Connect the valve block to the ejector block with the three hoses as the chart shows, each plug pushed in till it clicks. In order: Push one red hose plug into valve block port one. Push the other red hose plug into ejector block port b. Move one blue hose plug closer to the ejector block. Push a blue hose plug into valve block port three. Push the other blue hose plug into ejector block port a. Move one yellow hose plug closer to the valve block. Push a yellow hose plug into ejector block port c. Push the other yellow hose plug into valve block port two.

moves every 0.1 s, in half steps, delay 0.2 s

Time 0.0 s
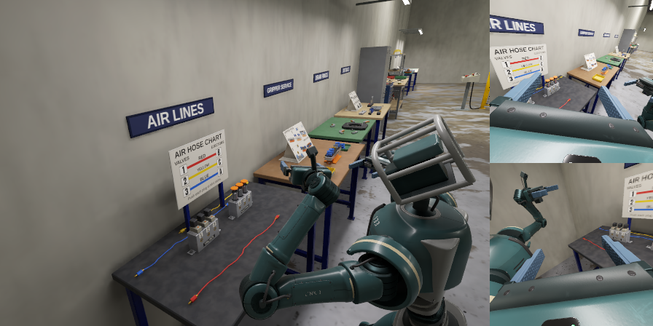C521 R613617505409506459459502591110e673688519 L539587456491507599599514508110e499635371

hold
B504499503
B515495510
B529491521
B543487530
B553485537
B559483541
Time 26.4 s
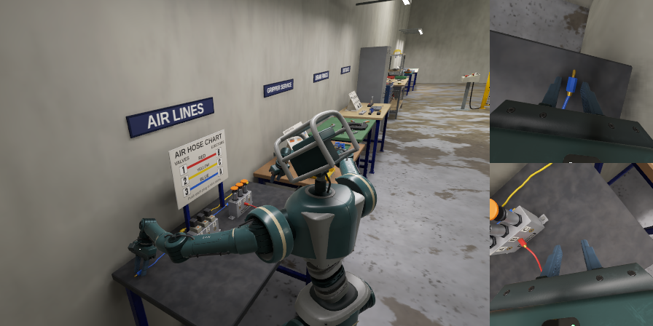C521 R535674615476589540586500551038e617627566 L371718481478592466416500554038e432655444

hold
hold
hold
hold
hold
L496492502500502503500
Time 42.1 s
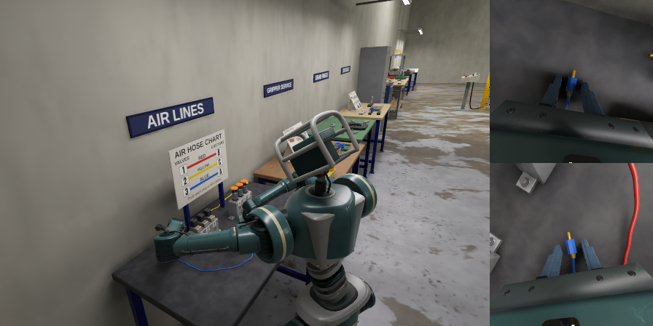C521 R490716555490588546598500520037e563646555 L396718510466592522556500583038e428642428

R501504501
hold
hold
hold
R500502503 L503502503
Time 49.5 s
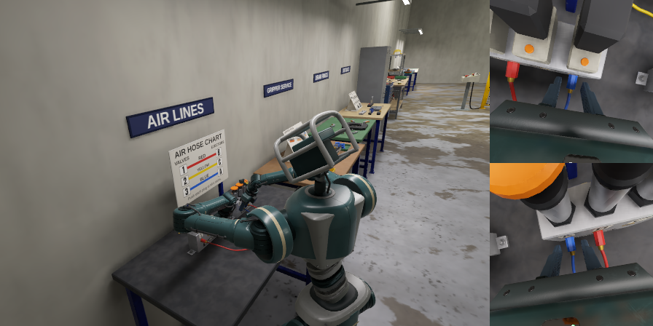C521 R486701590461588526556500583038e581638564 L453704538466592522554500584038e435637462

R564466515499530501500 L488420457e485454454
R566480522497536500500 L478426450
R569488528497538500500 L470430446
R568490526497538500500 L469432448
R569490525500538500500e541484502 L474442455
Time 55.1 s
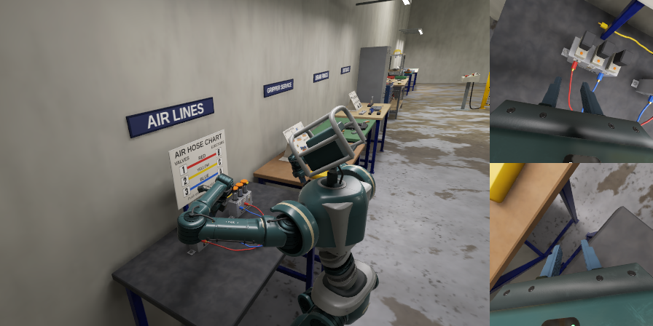C521 R586703662534593517533505406038e610639593 L451670507462591514535500594038e453624427

B506461549
B506460550
B506459551
B506460551
B507459552
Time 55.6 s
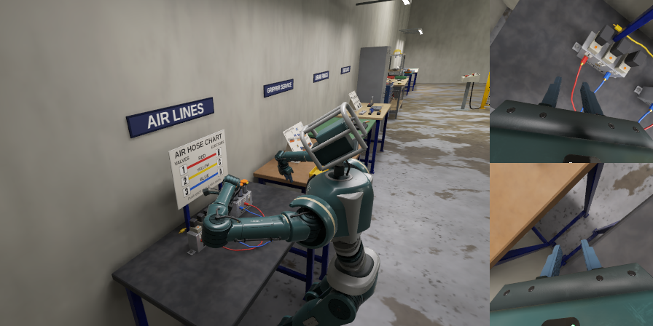C521 R563704677530593522550505413038e599639613 L458670501460591507518500598038e474624422

B507460551
B506460550
B506462549
B506462548
B505463546
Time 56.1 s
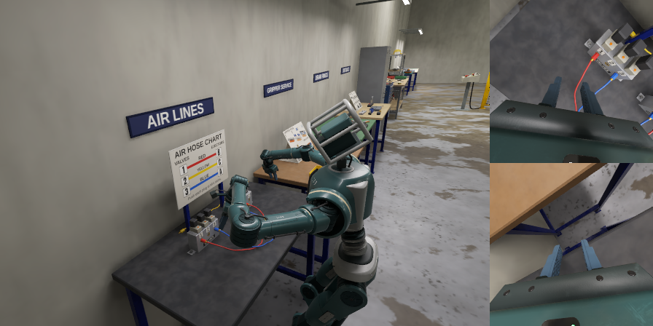C521 R536704688526593528565505424038e583639632 L465670495459591500500500600038e496624421

B505465543
R500500500 B505468541
B505469539
B504472536
B503474532
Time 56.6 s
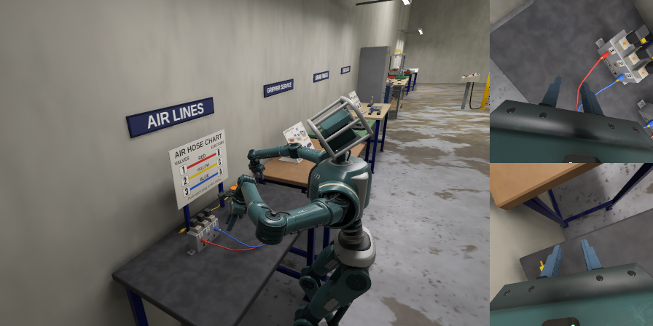C521 R512704693521593531576505435038e568639645 L472670492460591493484500599038e514624423

B503477529
B502481524
B502484520
B501487516
B501490513
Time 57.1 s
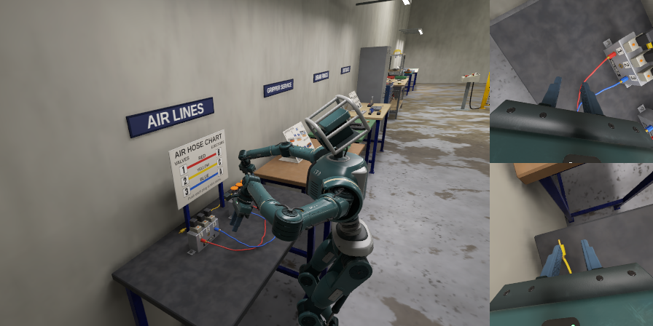C521 R497704695518593533582505443038e557639652 L477670490461591489474500597038e526624426

B501494508
hold
hold
hold
hold
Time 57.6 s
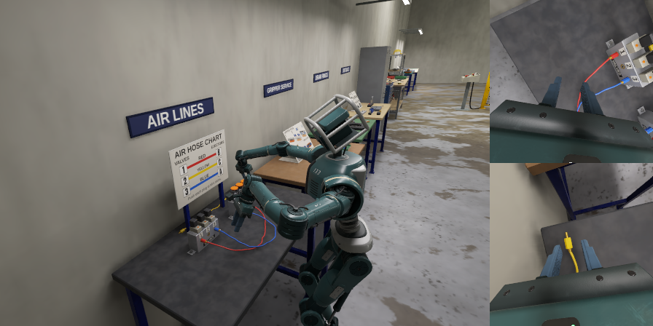C521 R493704695517593534583505445038e554639654 L479670490461591488472500596038e529624427

hold
R498522509500502500500
R497544516
R496558513
R497552506
R499538501500500500500
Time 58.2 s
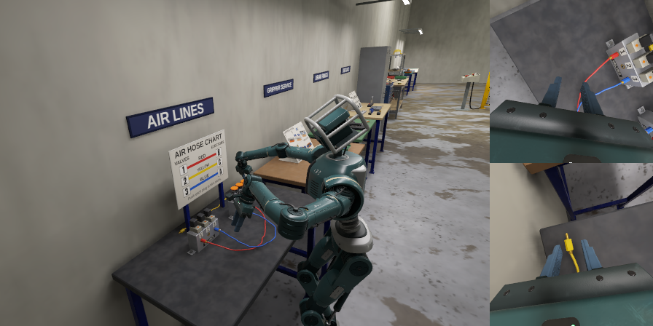C521 R492709697517593534583505444038e551644651 L479670490461591488472500596038e529624427

R499522501
R500510500
hold
hold
R500506500500500500463
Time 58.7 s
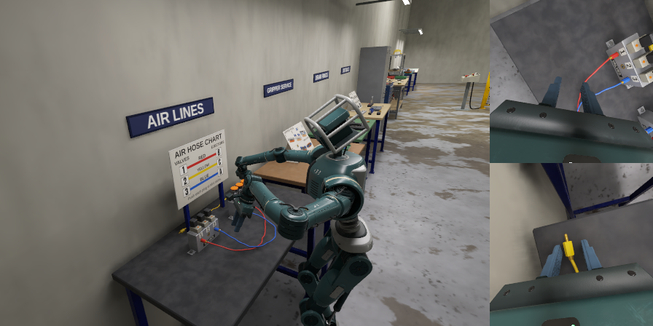C521 R492716697517593534583505444037e549647648 L479670490461591489472500596038e529623427

hold
hold
hold
hold
hold
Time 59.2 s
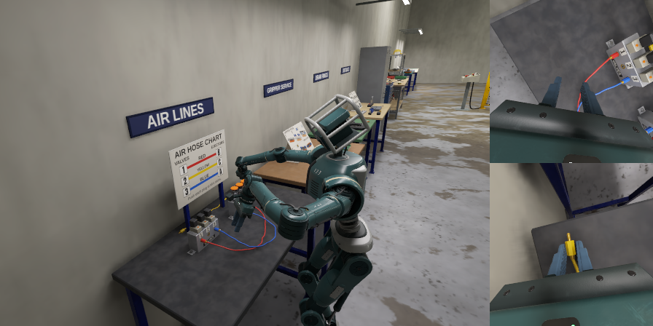C521 R492716697518593534583504444015e549647648 L479670490461591489472500596038e529624427

R499502501
R497480503504496501500
R497452506508490500500
R499418507514484499500
R496396507517482499500
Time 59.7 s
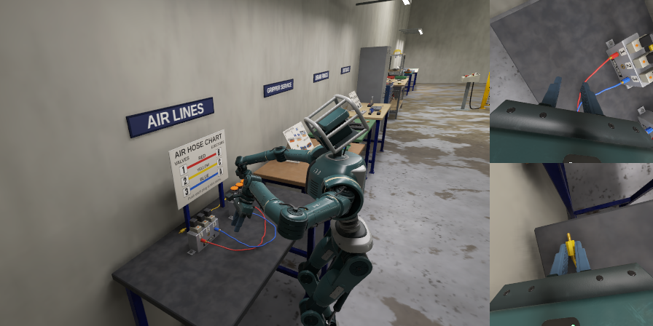C521 R492712697517591537585506447015e551644651 L478670490461591488472500596038e529624427

R493386510518480498500
R492386512517478496500
R491388513518478498500
R491390513518480498500
R489388512518480498500
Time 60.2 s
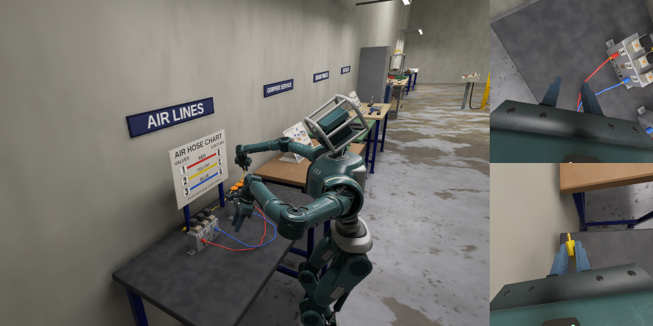C521 R491683700510584553593512465015e559631657 L479670490461591488472500596038e529624427

R491386510518480498500
R490388508518480498500e514454499
R490386505518478498500
R489386501518478498500
R490388499518480498500
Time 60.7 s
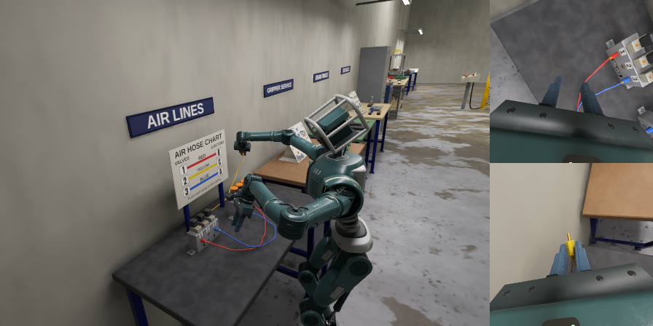C521 R488654702500574567598514485015e563619658 L479670490461591488472500596038e529624427

R490386499520480499500
R491388498520480499500
R491390498518480498500
R491396495517480496500
R493404493515482498500
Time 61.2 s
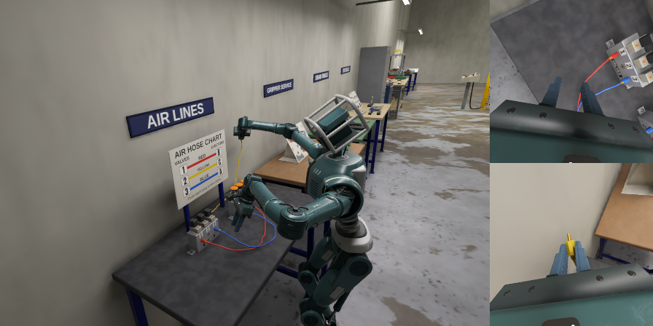C521 R486624702488562578599513505015e565610656 L479670490461591488472500596038e529624427

R493408493516482501500e507466490
R493414493514484499500e506466487
R493416493514484499500
R493422493513486498500
R494426495511486499500
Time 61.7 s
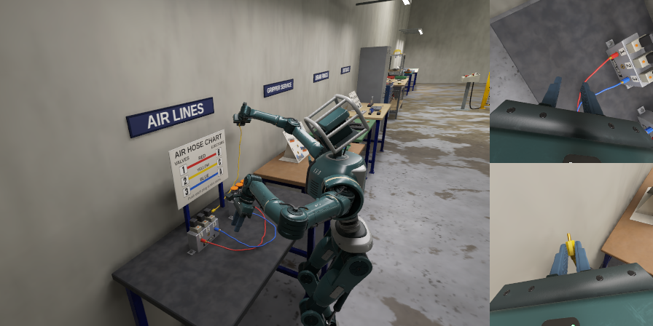C521 R485601700476552582597509522015e566602653 L479670490461591488472500596038e529623427

R494432495511488499500
R495436493511488499500
R495442493510488498500
R497446494508490500500
R496452496508492500500
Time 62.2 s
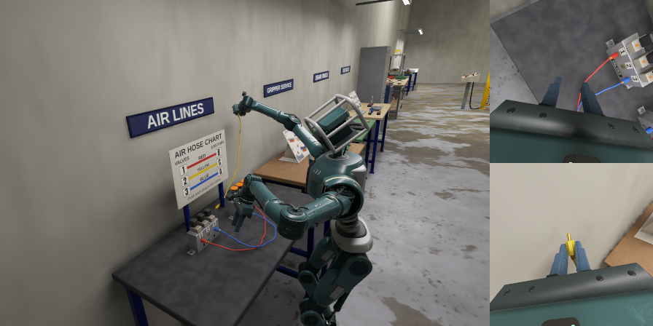C521 R483583698467544584594505534015e566596649 L479670490461591488472500596038e529623427

R496454496508492500500
R497456494508490500500
R500456494508492500500
R504458493506492500500
R505458488506492500500
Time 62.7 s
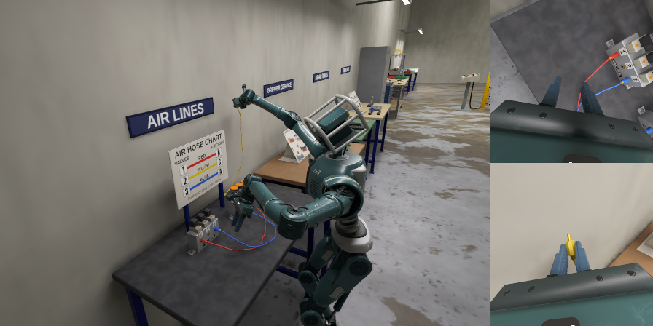C521 R483571697461538584591502541015e566593647 L479670490461591488472500596038e529623427

R513460482507490501500
R523464478507486501500
R537470471506482503500
R545478462503478503500
R554484455503472506500e573516542
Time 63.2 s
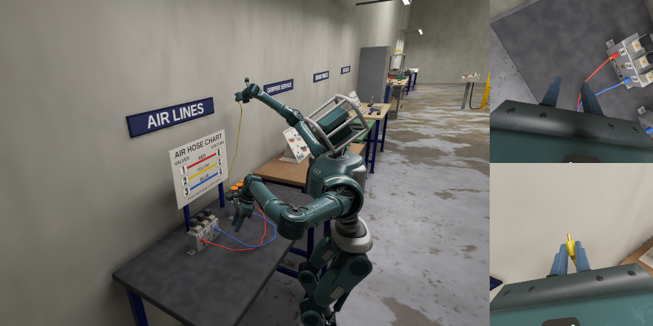C521 R488561692452532581586500551015e572591649 L479670490461591488472500596038e529623427

R561490450503470506500
R565494449504470504500
R564494447504470504500
R565494446503468506500
R565494446503470506500e538544529
